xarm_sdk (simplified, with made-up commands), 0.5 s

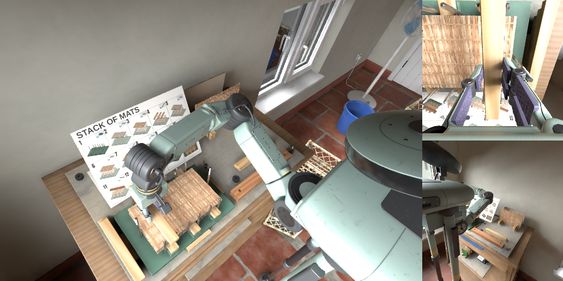R 508 345 162, 0 0 -100, -1 100 0, 29. Base. Camera 191 493 891, 43 -49 -76, -66 -75 11
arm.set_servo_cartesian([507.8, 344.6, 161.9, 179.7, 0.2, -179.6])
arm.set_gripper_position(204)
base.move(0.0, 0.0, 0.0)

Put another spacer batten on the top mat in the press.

arm.set_servo_cartesian([508.1, 344.7, 123.0, 179.8, 0.2, -179.6])
arm.set_gripper_position(0)
base.move(0.0, -0.2, 0.0)
